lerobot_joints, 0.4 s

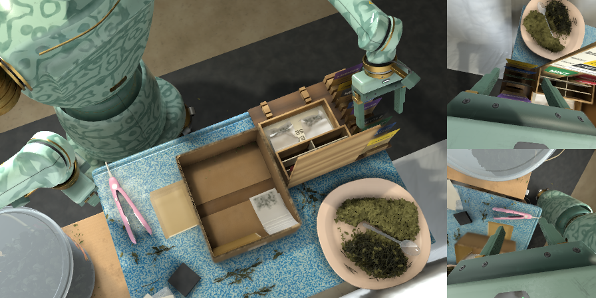R joints 120 64 -78 135 -114 129 -67, 394 -252 214, -6 0 -100, -100 -8 6, 72. L joints 93 48 -61 74 101 -85 22, 732 339 144, 47 -21 -86, -40 -91 0, 89. Torso joints 138. Base. Camera 795 -219 1147, -25 23 -94, 72 69 -2
{"right_j1.pos": 120.4, "right_j2.pos": 64.4, "right_j3.pos": -77.6, "right_j4.pos": 134.6, "right_j5.pos": -114.2, "right_j6.pos": 129.3, "right_j7.pos": -67.5, "right_grip.pos": 66, "left_j1.pos": 93.4, "left_j2.pos": 48.5, "left_j3.pos": -60.9, "left_j4.pos": 74.0, "left_j5.pos": 101.1, "left_j6.pos": -85.4, "left_j7.pos": 22.0, "left_grip.pos": 80, "t1.pos": 138.3, "forward.pos": 0.0, "left.pos": 0.0, "turn_left.pos": 0.0}

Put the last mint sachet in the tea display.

{"right_j1.pos": 120.4, "right_j2.pos": 64.5, "right_j3.pos": -77.6, "right_j4.pos": 134.7, "right_j5.pos": -114.2, "right_j6.pos": 129.3, "right_j7.pos": -67.5, "right_grip.pos": 66, "left_j1.pos": 93.4, "left_j2.pos": 48.5, "left_j3.pos": -60.8, "left_j4.pos": 73.8, "left_j5.pos": 101.0, "left_j6.pos": -85.3, "left_j7.pos": 21.8, "left_grip.pos": 80, "t1.pos": 138.3, "forward.pos": 0.0, "left.pos": -0.1, "turn_left.pos": 0.0}
